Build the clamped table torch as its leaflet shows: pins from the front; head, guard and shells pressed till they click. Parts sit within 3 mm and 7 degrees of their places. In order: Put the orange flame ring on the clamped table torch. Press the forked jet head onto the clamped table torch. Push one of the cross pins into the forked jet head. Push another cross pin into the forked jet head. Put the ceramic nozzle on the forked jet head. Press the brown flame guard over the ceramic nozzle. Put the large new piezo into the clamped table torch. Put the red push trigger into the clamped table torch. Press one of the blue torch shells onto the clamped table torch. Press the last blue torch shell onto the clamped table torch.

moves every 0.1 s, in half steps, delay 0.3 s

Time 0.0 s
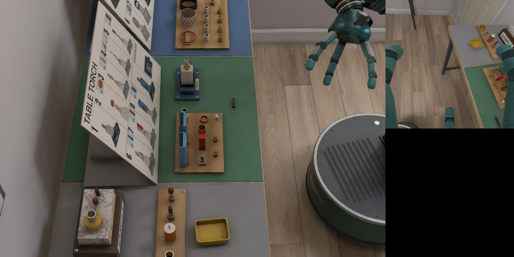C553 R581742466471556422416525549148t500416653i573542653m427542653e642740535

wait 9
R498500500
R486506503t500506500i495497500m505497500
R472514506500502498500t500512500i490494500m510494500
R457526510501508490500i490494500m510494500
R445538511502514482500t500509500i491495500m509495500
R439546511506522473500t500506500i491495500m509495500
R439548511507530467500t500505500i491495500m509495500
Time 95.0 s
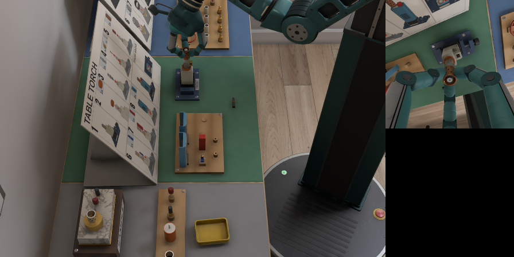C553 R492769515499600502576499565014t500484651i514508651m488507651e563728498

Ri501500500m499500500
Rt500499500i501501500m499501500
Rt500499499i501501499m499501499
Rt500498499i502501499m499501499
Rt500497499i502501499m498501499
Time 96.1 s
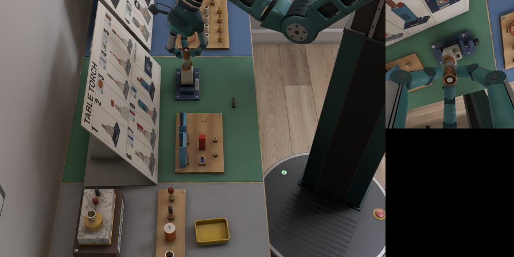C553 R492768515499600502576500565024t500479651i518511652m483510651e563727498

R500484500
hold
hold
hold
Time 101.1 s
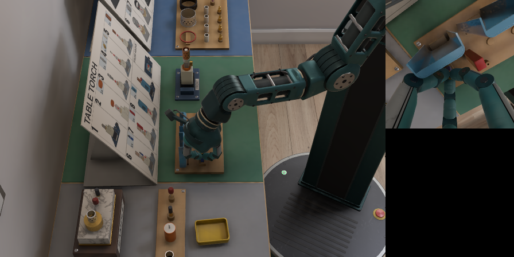C553 R502792446500599514587493549002t500491652i508505652m492505653e580738468

R500500500
hold
R500486504
R499462510
R497442530
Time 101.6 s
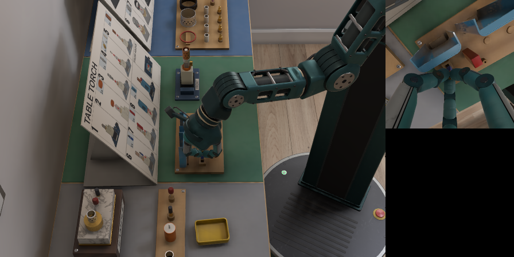C553 R502791446500599514587493549002t500491652i508505652m492505653e580737468

R491430561498500504500
R489432585495498514500
R489440599494498527500
R491446605495498537500
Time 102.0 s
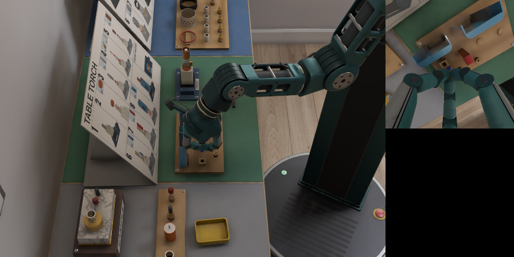C553 R502782451499599514587494550002t500491652i508505652m492505653e580738470

R491448605500498542500
R489448603503500532500
R485446606503502514500
R481448604501502494500i493496496
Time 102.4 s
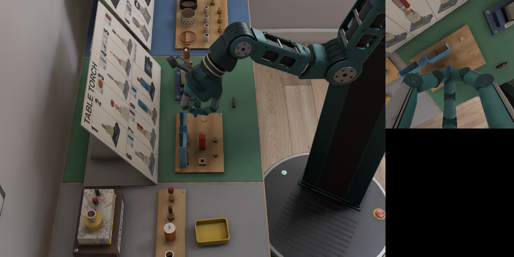C553 R499769472477597509585515551002t500491652i508505652m492505653e590740478

R479452598498502474500
R479452598495502462500
R481452602492502459500
R485478600491502465500
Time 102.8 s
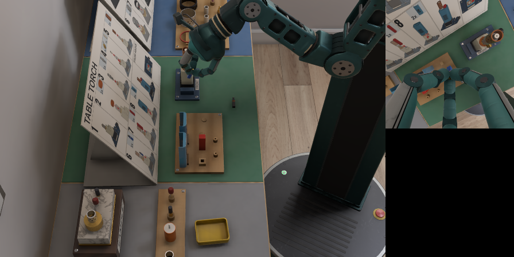C553 R495757494471595510584520550002t500491652i508505652m492505653e579737485

R488524589492502479500
R492572563495500490500
R495600533
R499606510
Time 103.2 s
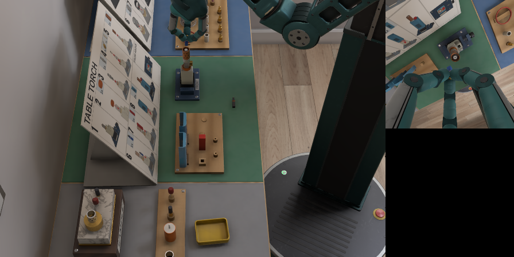C553 R492751515498600504587500549002t500491652i508505652m492505653e561726499

R500592498t500507496m509494494
R500562496m509494494
R502532496m509494495
R500512498m508494495
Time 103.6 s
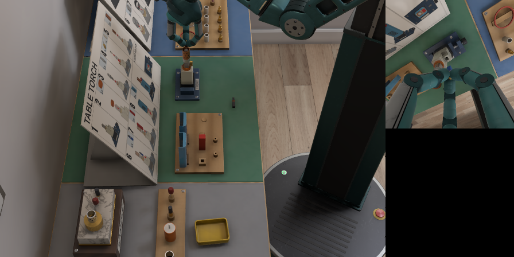C553 R491771522501600502587498549002t500491652i508505652m492505653e564727499

Rm508494495
Rm508493495
Rm508493495
Rm508493495
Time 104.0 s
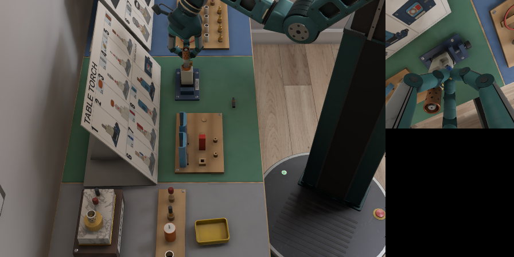C553 R491778521500600503587498549002t500491652i508505652m492505653e565728499

R502500498m508493495
R501504492502500498500m509493495
R501506492m509493495
R501508494m509493495
R502508498m509493495
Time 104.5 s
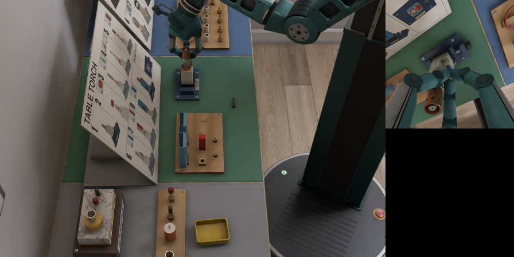C553 R491778521501600504587498549002t500491652i508505652m492505653e565728498

R500510500m509493494
R500508500m509493494
R500504500m509493494
R500502500m508493495
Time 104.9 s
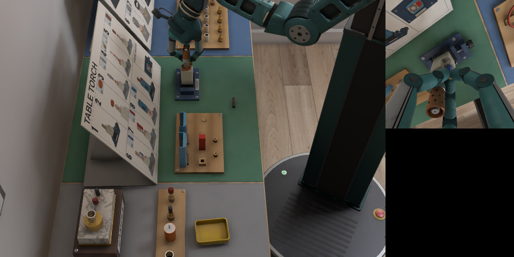C553 R491780520501600504587497549002t500491652i508505652m492505653e565729498

Rm508493495
Rt500507497m508493495
R500502500m508493495
R500508500m508493495
R500510500m508493494
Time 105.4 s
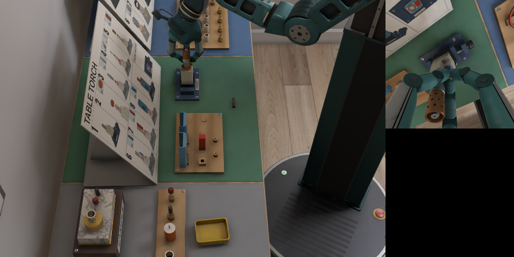C553 R491781520501600504587497549002t500491652i508505652m492505653e565729498

Rm508493494
Rm508493494
Ri493496497m508493495
Rm508493495
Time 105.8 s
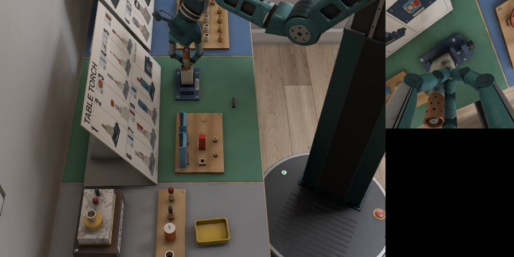C553 R491782520501600504587497549002t500491652i508505652m492505652e565729498

Rt500503498i497498498m504496497
Rt500499500i500500499m501500500
Ri501500499m499500500
Rt500498500i501501500m498501500
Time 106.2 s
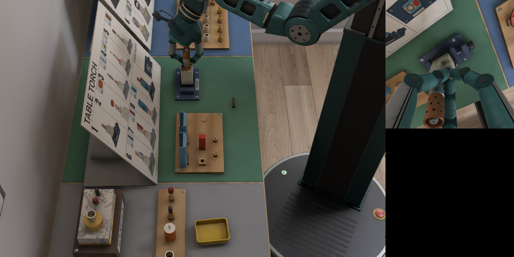C553 R491782520501600504587497549003t500491652i508505653m492505652e565729498

Rt500498500i502501500
Rt500497500i502501500m497502500
Rt500497500
hold
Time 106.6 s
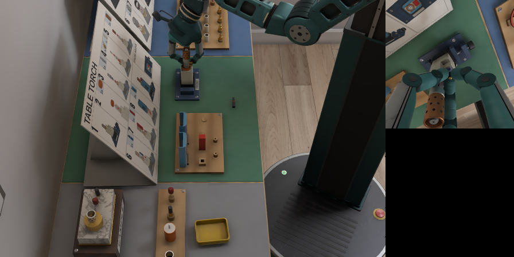C553 R491782520501600504587497549007t500488652i510506652m490506652e565729498

R500494498m498501500
R500486500
R500478502t500501500
R501468508
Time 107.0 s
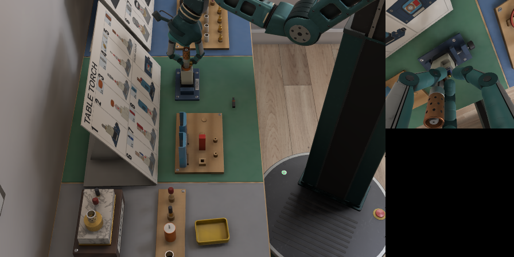C553 R491782520501600504587497549011t500486652i512507652m488507653e565729498

R501464510
R499464512m501500500
R499472510t500499500i501500500
hold
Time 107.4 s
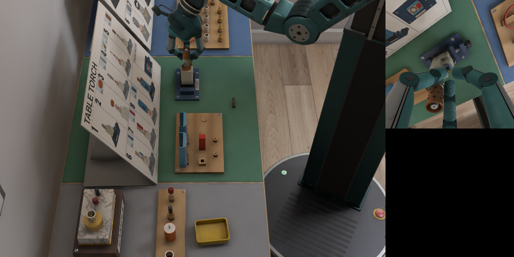C553 R492775521501600504587497549011t500486652i512507652m487508652e565728498

hold
hold
R502472496t500495500i505503500m495503500
R503444488500498502500t500490500i509505500m491505500
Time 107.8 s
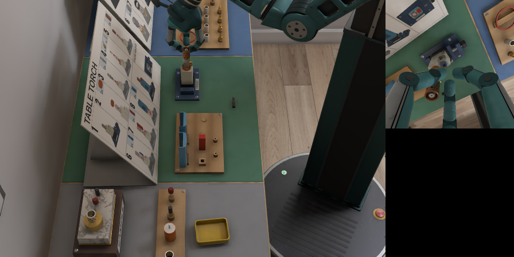C553 R491772523501600504587497549012t500486652i512507652m488507652e564727499

R512444455501498508500
R523466420501500516500
R530494403503500532500
R531518397504498546500
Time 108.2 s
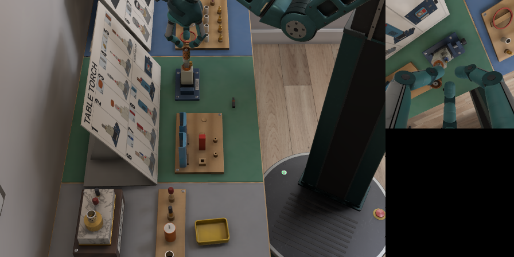C553 R492763519498600504587499550027t500477652i519511652m481511652e565728498

R534532391500498540500
R534536387494498527500
R532538383491498513500
R530542381492498503500
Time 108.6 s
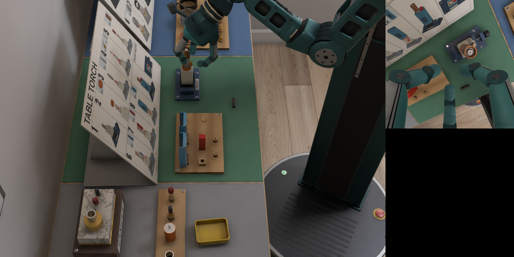C553 R498765497472596506584521550032t500476652i521512652m479512652e587740484

R526546385494498503500
R525552395497498508500
R515558424497498508500
R506560457
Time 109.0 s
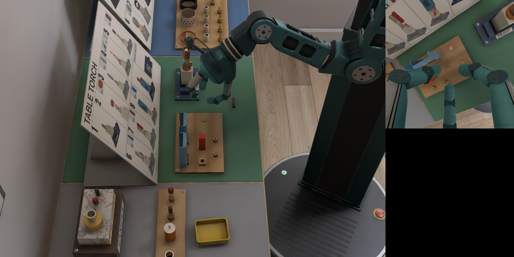C553 R504774472466594501582529550032t500476652i521512652m479512652e602742478

R498544482
R496522496
hold
hold
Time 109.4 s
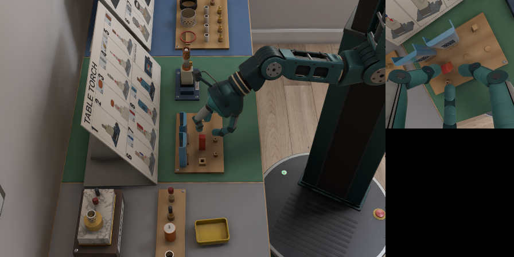C553 R506785460463593500580532550032t500476652i521512652m479512652e607742477

hold
hold
hold
R496512500
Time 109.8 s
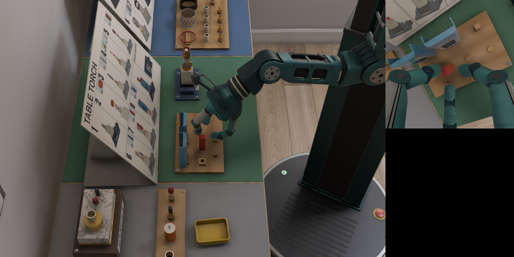C553 R506786460463593499580532550032t500476652i521512652m479512652e607742477

R492526499
R490528499
R490526499
R492518501
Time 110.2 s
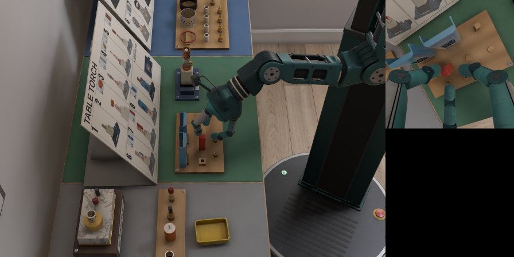C553 R505788460463593499580532550032t500476652i521512652m479512652e606742477

R494512501
hold
hold
hold
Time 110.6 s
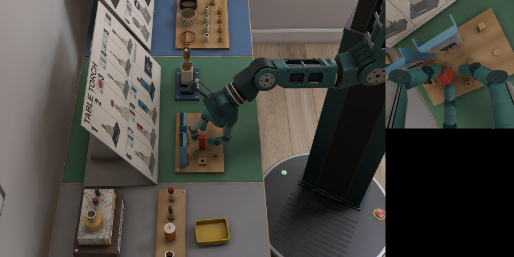C553 R503793460463593499580532550032t500476652i521512652m479512652e604742477

Rt500505500i496498500m504498500
hold
Rt500505500i496498500m504498500
Rt500505500i496498500m504497500
Rt500503500i496498500m501500500
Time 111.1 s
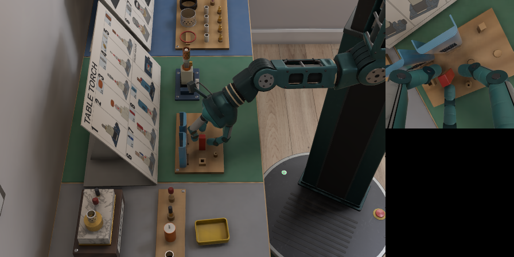C553 R503793460463593499580532550027t500479653i519511652m481511653e604742477

Rt500500499i496498500
Rt500499499i496497500
Ri496497500
Ri496497500
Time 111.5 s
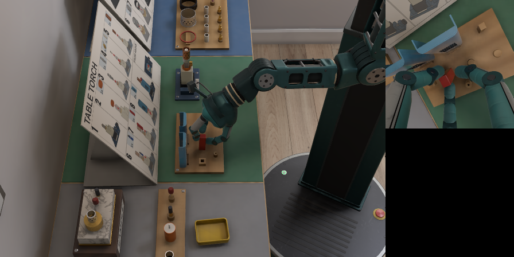C553 R503793460463593499580532550021t500481653i514508652m482511653e604742477

Ri495497500
Ri495497500
Ri495497500
Rm501499499
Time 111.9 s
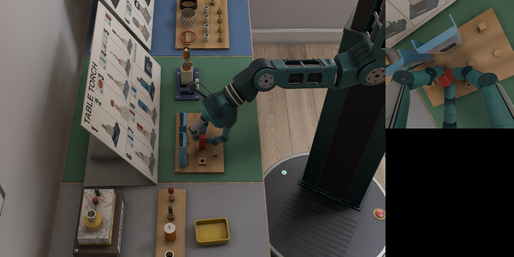C553 R503793460463593499580532550018t500480652i510506653m482510653e604742477

Rt500506498i493496495m508495496
Rt500511495i488493490m515491492
Rt500515493i484491487m519489489
R500498500i486492489
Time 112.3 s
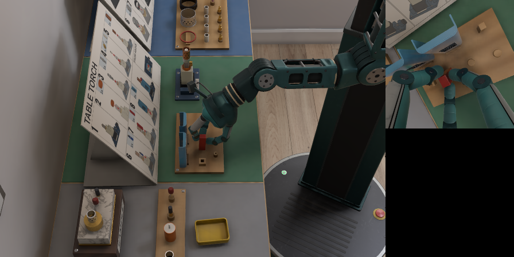C553 R503793460463593499580532550014t500480652i505503652m483510652e604742477

R498492500i488493492
R496486500i490494493m519489489
R496484500
R496480500
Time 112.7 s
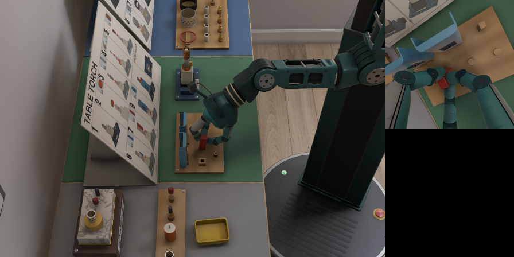C553 R504792460463593499580532550009t500483651i502501649m483510652e604742477

R500478500i492496495
R502482500
hold
hold
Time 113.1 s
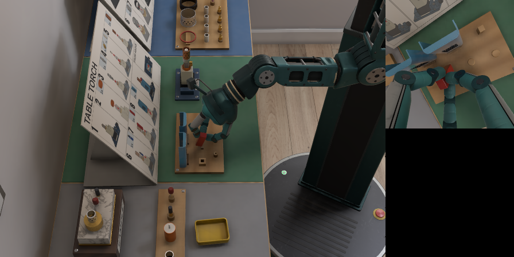C553 R503788460463593499580532550007t500483651i501500648m485509651e604742477

hold
R497478514
R493456531t500513493i493496495m517489490
R489438553500500498500i493496496m517489490
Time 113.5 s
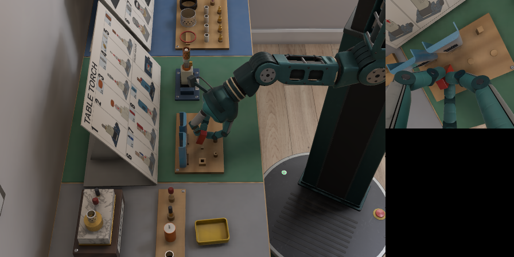C553 R503787460463593499580532550007t500483651i501500649m485509651e604742477

R486432573498498496500m517488490
R484430590495498494500m517488490
R482430594493496495500m517488490
R482428596494496499500m517488489
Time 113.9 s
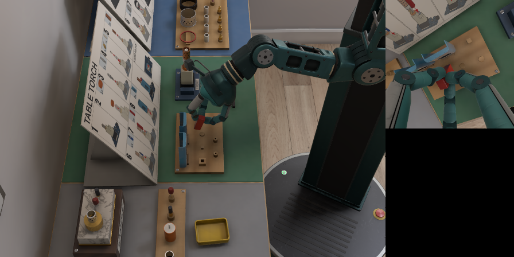C553 R501776471464593498580532551007t500484651i501500649m485509651e600742478

R483426598494496503500i494497496m517488489
R483426598494496499500m517488489
R483426598495496492500m517487489
R481430598492496481500m517487489
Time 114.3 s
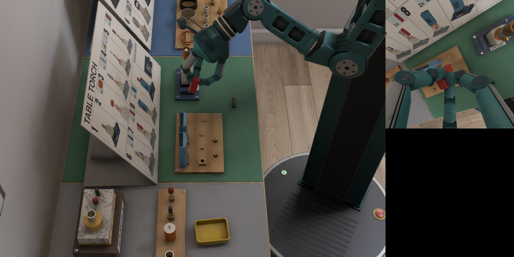C553 R497760491465593493579534551007t500484651i501500649m485509651e588740484

R478440596490496473500m517487489
R480482590490496475500i495497497m517487489
R485532578494496482500m517487489
R492578549497498492500m517487489
